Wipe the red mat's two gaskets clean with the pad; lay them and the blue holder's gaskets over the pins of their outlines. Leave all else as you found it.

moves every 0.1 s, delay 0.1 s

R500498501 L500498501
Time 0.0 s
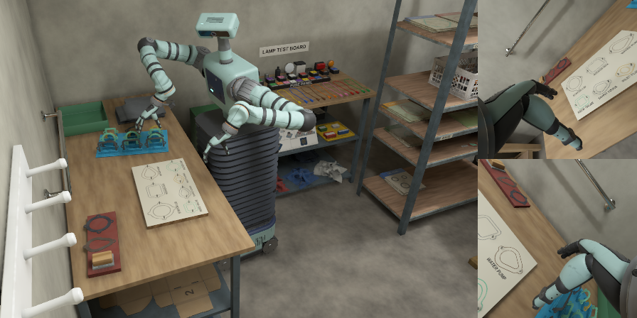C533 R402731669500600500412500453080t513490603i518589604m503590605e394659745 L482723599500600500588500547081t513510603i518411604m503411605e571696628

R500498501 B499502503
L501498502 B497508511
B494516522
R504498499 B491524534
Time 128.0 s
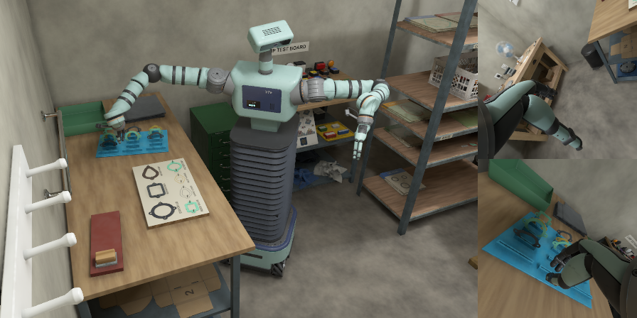C533 R354758694495600503497497600011t512527604i518552605m504552605e402684718 L626726615500600500529500596081t513510603i518411604m503411605e668693701

R465507531507490498500
R475511523505493499500
R486514513
R493511507501498500500
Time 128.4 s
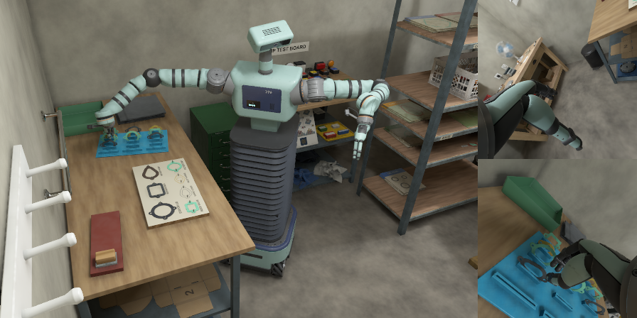C533 R342762706498599512484488598011t512527604i518552605m504552605e401690716 L626726615500600500529500596081t513510603i518411604m503411605e668693701

hold
R500500501
hold
hold
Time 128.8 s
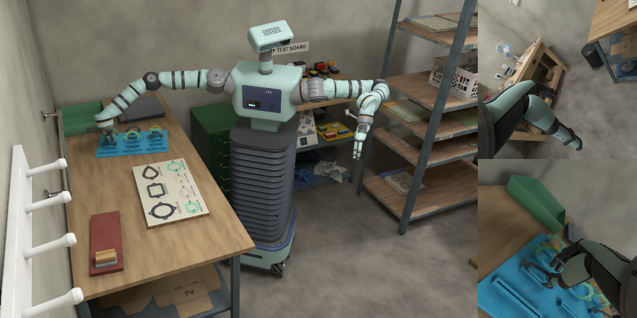C533 R340765707498599512483488598011t512527604i518552605m504552605e401691715 L626726615500600500529500596081t513510603i518411604m503411605e668693701

R500498501
R500499501t500502500i500498500m500497500
R500504501t500504500i500496500m500495500
R501508501499499501500i500495500m500495500
R501505501t500504500i500495500m500495500
R501501501500500500500t500504500i500495500m500495500
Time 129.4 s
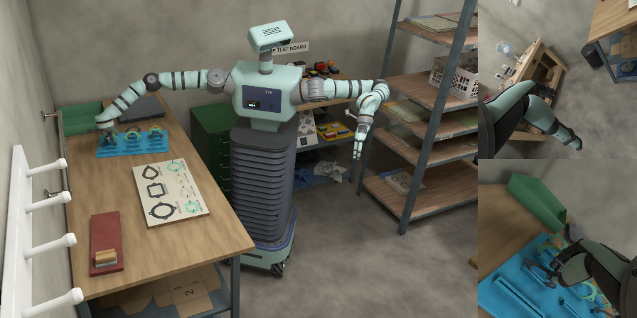C533 R340767707498599512482488598004t513531604i518548605m504547605e401692715 L626726615500600500529500596081t513510603i518411604m503411605e668693701

Rt500504500i500495500m500495500
Rt500504500i500496500
Rt500503499i500498499m500499499
R500497501t501508497i499495498m500498498
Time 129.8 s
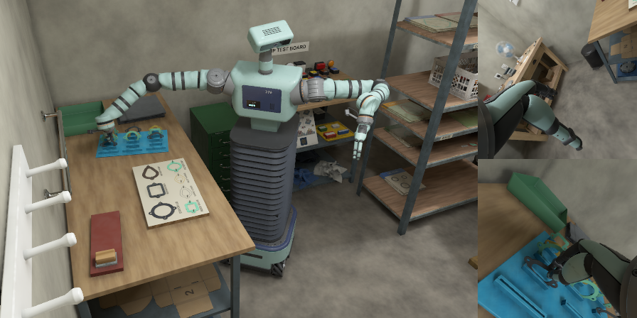C533 R340767707498599512482488598000t512532605i518544606m504544606e401693715 L626726615500600500529500596081t513510603i518411604m503411605e668693701

R500494501t502513495i499492496m500496497
R500489501t502514494i499494496
R501482500t502516494i499493497m500494498
R501476500
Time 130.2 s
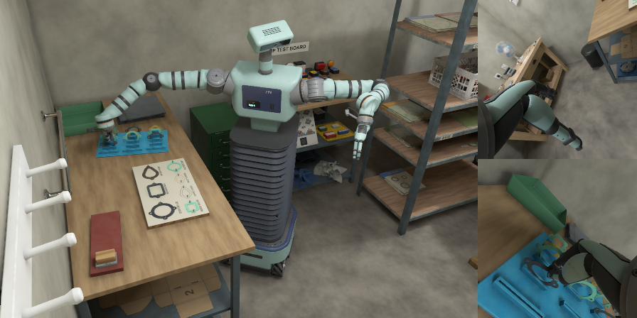C533 R340764707498599512482488598000t513534604i517543605m503543605e401690716 L625726615500600500529500596081t513510603i518411604m503411605e668693701

R501469501t501513495i500491496
R501465501
R501477501
R501492501
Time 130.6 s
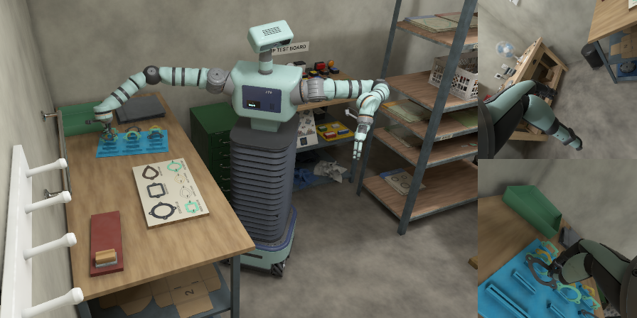C533 R340752707498599512482488598000t513534604i518543605m503543606e402683720 L626726615500600500529500596081t513510603i518411604m503411605e668693701

R500498501
hold
R502499499
R514499491497504501500
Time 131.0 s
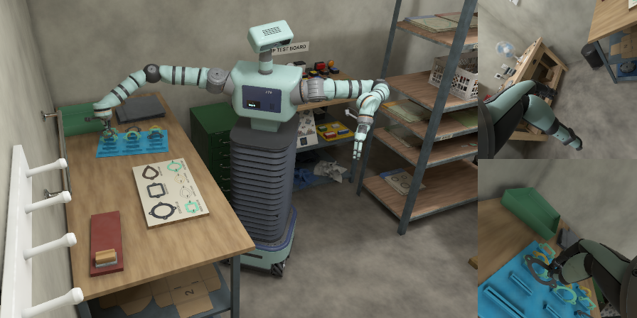C533 R340751707498599512482488598000t513534604i519543605m503543606e402683720 L626726615500600500529500596081t513510603i518411604m503411605e668693701

R528500480494508503500
R538501472492511504500
R544501467490513505500
R547501465489514505500
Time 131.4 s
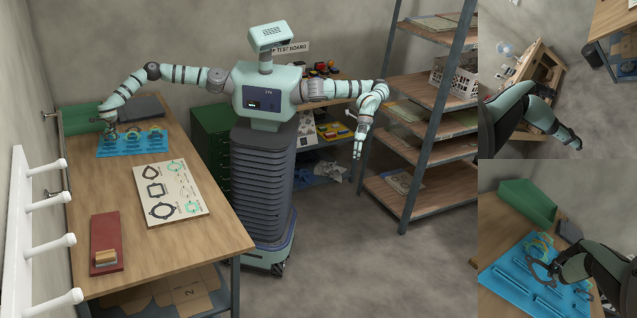C533 R353752696493600503495497600000t513534604i519543605m503543606e402680722 L626726615500600500529500596081t513510603i518411604m503411605e668693701

R547502465489515505500
R547502465489515505500
R547502465489515504500
R547502465489515504500e501498491
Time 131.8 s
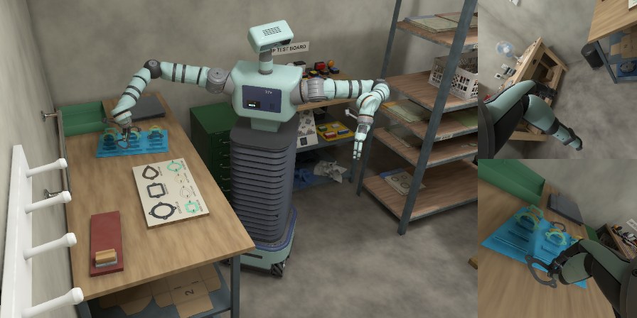C533 R372753680483598490516513598000t513534604i519543605m503543606e402679722 L626726615500600500529500596081t513510603i518411604m503411605e668693701

R547503464488514504500e500502488
R548503464488514504500e500506485
R548503465489515505500
R547502465489515505500
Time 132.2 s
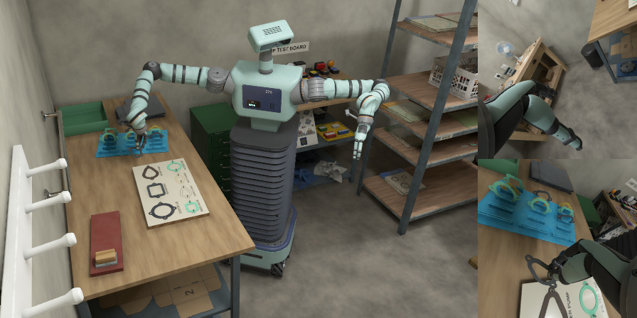C533 R390755665474594479533529590000t513534604i519543605m503543606e402680718 L626726615500600500529500596081t513510603i518411604m503411605e668693701

R547502464488515504500
R547503464488515504500
R547503464489514505500
R548503464489514505500
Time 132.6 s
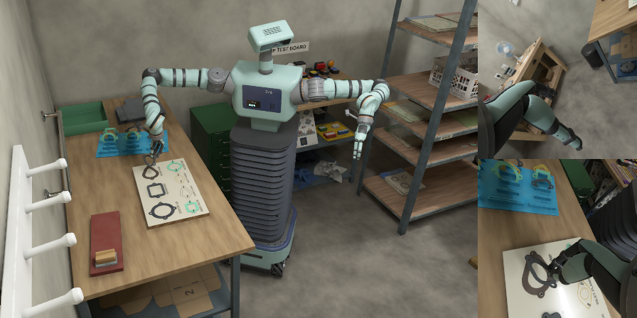C533 R411756646458586472550548572000t513534604i519543605m503543606e404686704 L626726615500600500529500596081t513510603i518411604m503411605e668693701

R548502464488514504500
R547503464488514504500m501493496
R546503464489514505500
R545503465489514505500
